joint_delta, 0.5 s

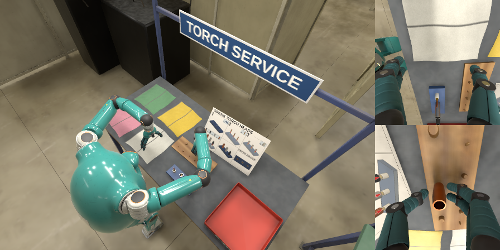R joints 83 42 -71 75 85 -86 -130, 547 -145 903, 0 0 -100, -100 1 0, 36, tips 0 -27 145, 12 26 146, -12 26 147. L joints 82 49 -58 123 -88 99 84, 341 94 988, -2 -1 -100, 100 -10 -1, 126, tips 0 75 145, 12 -74 147, -12 -74 147. Torso joints 483. Base. Camera 6 -566 2166, 41 41 -82, 70 -71 0

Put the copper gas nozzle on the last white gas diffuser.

R497500500501498502500493t500501500i500499500m500499500 B500500500
